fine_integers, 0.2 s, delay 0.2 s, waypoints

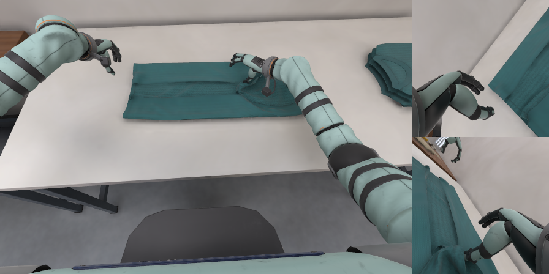R 643 -151 859, 34 33 -88, 64 60 47, 65, tips 13 1 104, 18 77 106, 4 78 105. L 620 256 929, 8 -2 -100, -98 17 -9, 40, tips 13 -13 104, 18 -65 105, 4 -66 105. Base. Head -3 56. Camera 116 -3 1373, 47 -3 -88, -5 -100 1
64290,-15130,85940,11392,26407,6641,6452,1262,71,10438,1751,7746,10573,376,7820,10521,62042,25592,92869,-19863,23611,-1036,3964,1275,-1322,10432,1773,-6527,10512,356,-6563,10518,0,0,0,-507,9783

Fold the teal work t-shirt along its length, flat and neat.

65388,-13856,85852,12053,26200,6228,6450,1268,70,10438,1747,7767,10571,380,7839,10522,62056,25556,92805,-20042,23597,-923,4001,1284,-1299,10433,1769,-6534,10509,361,-6601,10512,63,1,-2,-508,9778
